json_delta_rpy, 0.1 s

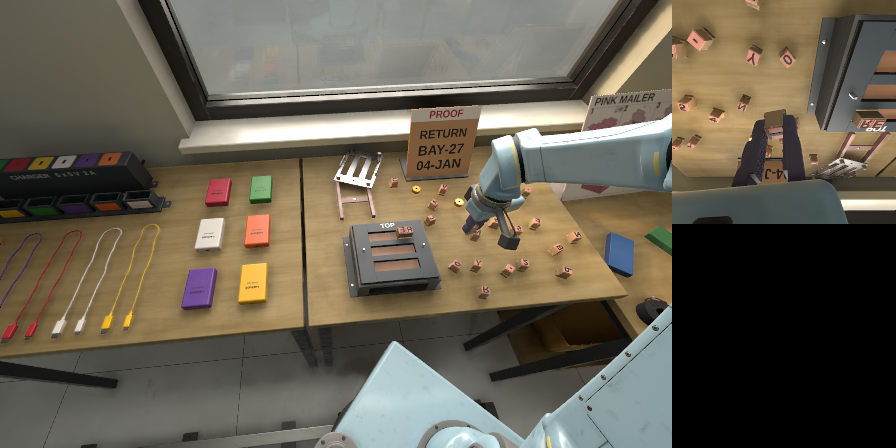R 447 209 127, 0 0 -100, -84 55 0, 18. Base. Camera -4 229 628, 45 35 -82, 62 -78 0

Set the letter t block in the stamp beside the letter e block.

{"arm": {"position": {"x": -10.2, "y": 14.5, "z": 0.2}, "rotation": {"roll": 0.3, "pitch": 0.2, "yaw": 8.5}, "grip": 0.17}}
